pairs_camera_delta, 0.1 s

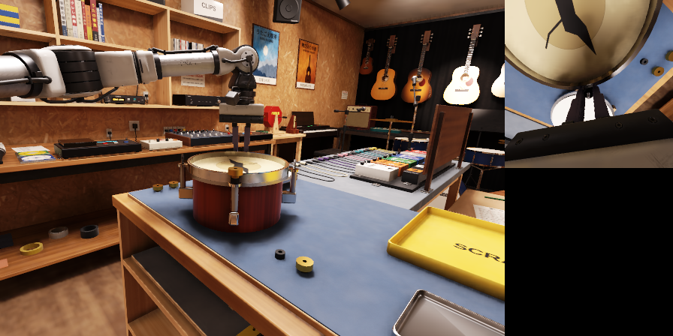R -30 -47 718, -3 97 24, -100 -3 0, 16. Base. Camera 263, 5 -97 -24

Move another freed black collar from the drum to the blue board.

position x=+0 y=-3 z=-1 grip=-15 | base forward=+0 left=+0 turn_left=+0.0
